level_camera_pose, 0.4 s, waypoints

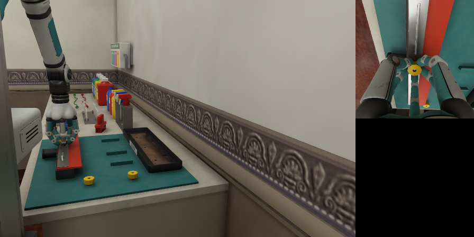R -424 339 1001, 0 100 0, 87 0 -49, 23, tips 0 -20 146, 20 -6 146, 12 15 146, -11 15 146, -19 -5 146. Camera 411, 1 23 97, 100 -3 0
R394585500500600500587500451023t500500500i500500500m500500500r500500500l500500500

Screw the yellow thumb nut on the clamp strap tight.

R394584500500600500528500404023t500499500i501500500m500501500r499500500l499500500
